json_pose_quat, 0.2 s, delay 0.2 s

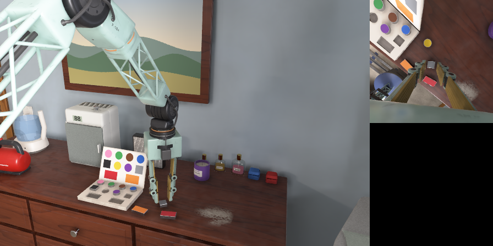R 880 -104 47, 0 1 -100, 58 -81 -1, 40. Camera 13 -477 660, 89 30 -33, 32 -95 1
{"arm": {"position": [0.880, -0.104, 0.047], "rotation": [0.003, -0.953, -0.304, 0.001], "gripper": 0.040}}

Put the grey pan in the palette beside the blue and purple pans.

{"arm": {"position": [0.880, -0.103, 0.043], "rotation": [0.000, -0.953, -0.304, 0.001]}}
